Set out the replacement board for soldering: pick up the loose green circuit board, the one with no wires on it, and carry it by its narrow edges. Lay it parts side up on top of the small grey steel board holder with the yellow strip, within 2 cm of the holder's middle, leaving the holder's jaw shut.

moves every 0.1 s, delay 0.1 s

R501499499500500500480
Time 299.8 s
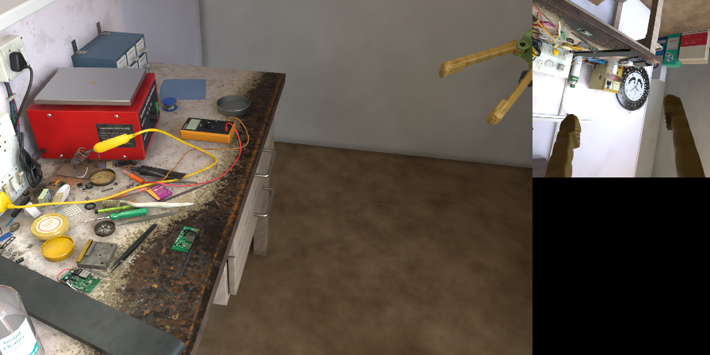C537 R580587420417532454555537425096e667455389

R497500499502500500500
R490502498505499500500
R479505496510499500500
R469509496516499498500
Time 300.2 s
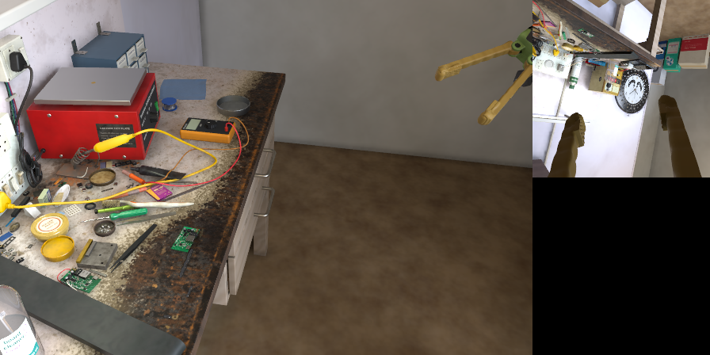C537 R575588419417535456556543429077e665455387

R463511495521499495500
R461513495525499492500
R462513496527499489500
R464512496527499487500
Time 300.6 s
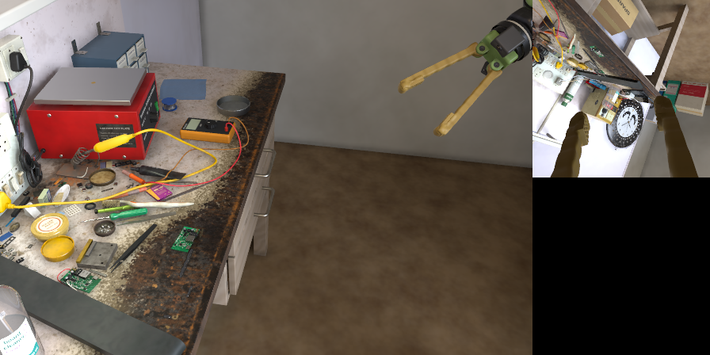C537 R558594418424558470564557449076e665452375

R466511497527499486500
R466511497527498485500
R465511497526495484500
R463512497525493484500
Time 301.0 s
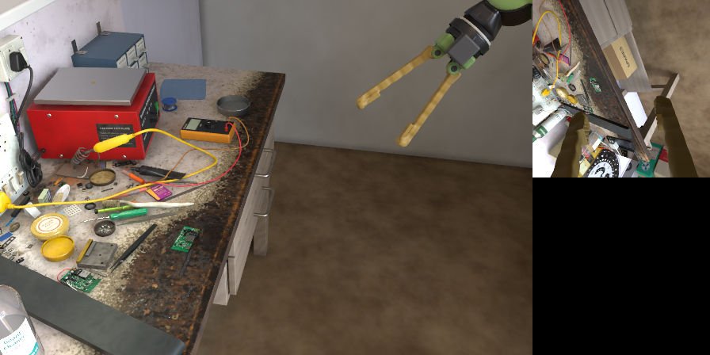C537 R544599416439578491577557473076e666451368

R460513496524491485500
R457514495522487485500
R454514494519483488500
R452516494514479493500
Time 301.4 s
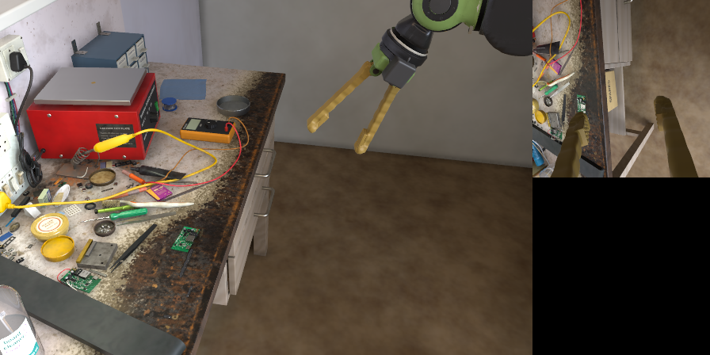C537 R523606414459590513591540510076e647456368

R451517493511476496500
R451518493510475498500
R452518493509475497500
R453519493509475495500
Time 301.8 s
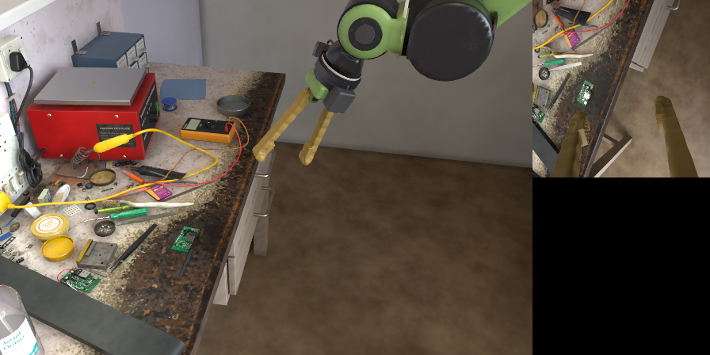C537 R501615411459590513582530549076e627464371

R453522493508474493500
R455524492507474491500
R457525493507474491500
R458528494506474491500
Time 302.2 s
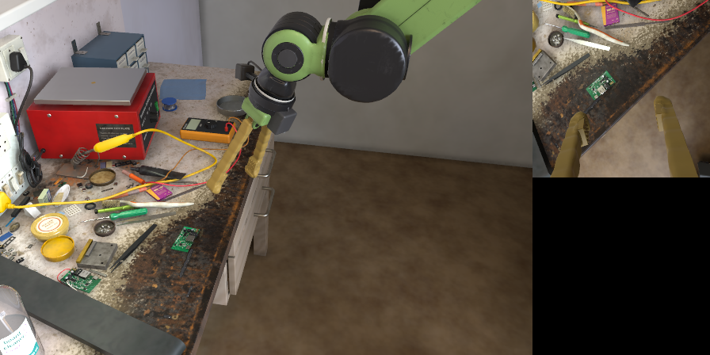C537 R483624409466594510563515577076e612474373

R461530494505476491500
R467532494504478492500
R474531495503482494500
R483527497502489497500
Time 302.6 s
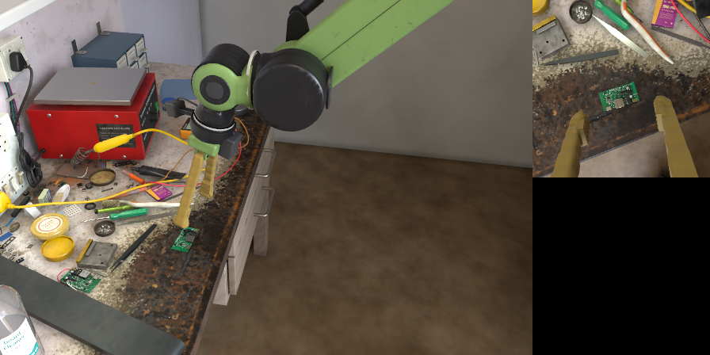C537 R466640406477597506530501595076e591494375

R490521498501494499500
R495514499
R497508499500500500500
R499503499
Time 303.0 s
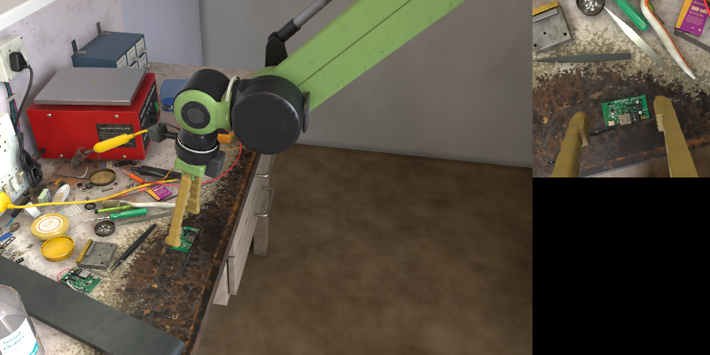C537 R463648406478597506525500597076e586500376

hold
hold
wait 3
R501498498
hold
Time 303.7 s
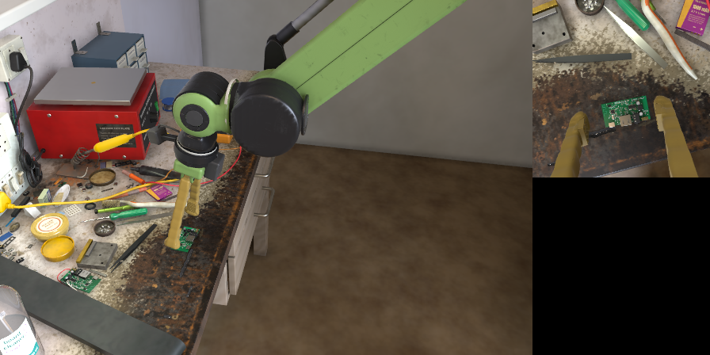C537 R463648406478597506525500597076e586500376

hold
hold
R500500500
R500502501
R500506502
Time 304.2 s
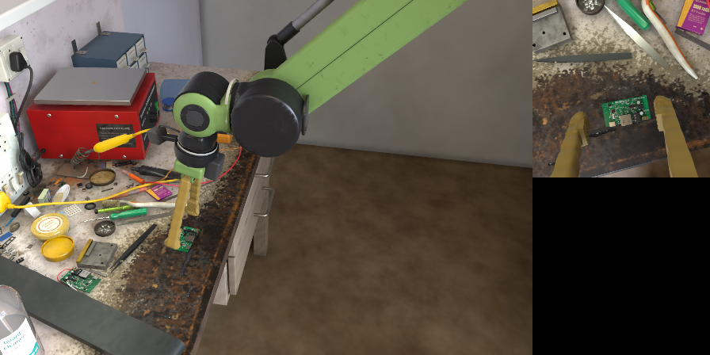C537 R463648406478597506525500597076e585500376

R501509503
R501509502
R500508500
R500506499
